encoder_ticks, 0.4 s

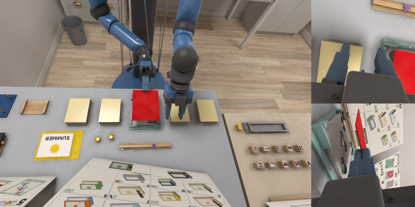R joints -47 -8 93 -95 -48 7, 507 3 916, 100 0 0, 0 0 100, 0. L joints -13 22 95 -5 -93 12, 632 111 931, 42 0 -91, 0 -100 0, 42. Torso joints 682. Base. Camera 869 -24 1459, -47 11 -87, 4 99 10
1512,1959,3103,971,1507,2129,0,1903,2299,3126,1990,996,2179,42,682,0,0,2048

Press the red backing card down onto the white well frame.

1517,1961,3109,1058,1517,2064,0,1837,2325,3081,1963,1008,2241,42,682,0,0,2048
